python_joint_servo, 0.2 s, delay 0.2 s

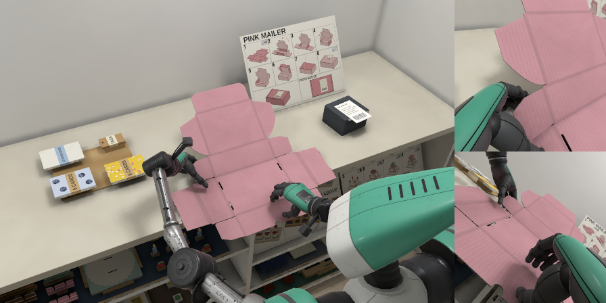R joints 91 48 -81 132 12 -70 77, 566 -30 810, 49 15 -86, 82 24 51, 40, tips 15 19 124, 21 74 125, 4 74 125, -13 75 122, -27 77 109. L joints 97 25 -48 43 89 -72 13, 761 148 839, -23 -63 -75, -97 19 14, 88, tips 15 4 125, 21 -99 126, 4 -98 126, -12 -99 122, -28 -99 105. Torso joints 86. Base. Camera -242 546 1890, 67 -33 -66, -42 -91 2
right.servo_j([1.587, 0.839, -1.417, 2.303, 0.201, -1.214, 1.337])
right.gripper.move(0.040)
right.move_thumb(0.015, 0.019, 0.124)
right.move_index(0.021, 0.074, 0.125)
right.move_middle(0.004, 0.074, 0.125)
right.move_ring(-0.013, 0.075, 0.122)
right.move_little(-0.027, 0.077, 0.109)
left.servo_j([1.695, 0.436, -0.834, 0.743, 1.555, -1.249, 0.224])
left.gripper.move(0.088)
left.move_thumb(0.015, 0.004, 0.125)
left.move_index(0.021, -0.099, 0.126)
left.move_middle(0.004, -0.098, 0.126)
left.move_ring(-0.012, -0.099, 0.122)
left.move_little(-0.028, -0.099, 0.105)
torso.move(0.086)
base.move(0.000, 0.000, 0.000)

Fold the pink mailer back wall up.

right.servo_j([1.718, 0.729, -1.340, 2.115, 0.600, -1.261, 1.166])
right.gripper.move(0.041)
right.move_middle(0.004, 0.075, 0.125)
left.servo_j([1.699, 0.415, -0.832, 0.731, 1.562, -1.270, 0.222])
left.move_index(0.021, -0.098, 0.126)
left.move_middle(0.004, -0.098, 0.125)
left.move_little(-0.028, -0.099, 0.106)
